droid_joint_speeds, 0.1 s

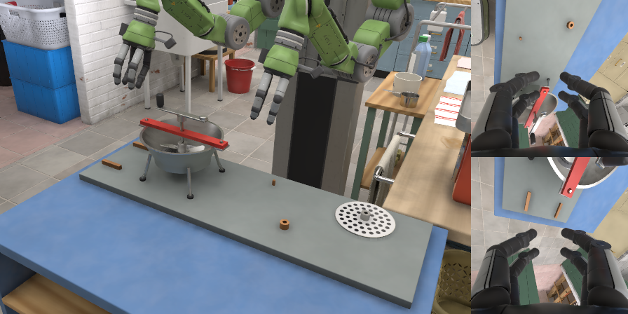R joints 15 -25 77 76 48 -132 13, 511 -311 214, 38 -10 -92, 87 37 32, 38, tips 19 -27 146, 18 27 147, -18 26 146, -18 -26 147. L joints -16 -17 64 85 126 140 -19, 512 71 215, 38 -11 -92, 88 34 32, 32, tips 18 24 146, 18 -24 146, -18 -24 147, -18 24 147. Torso joints 792. Base. Camera 1320 433 595, -77 -41 -48, -49 87 4

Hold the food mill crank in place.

done
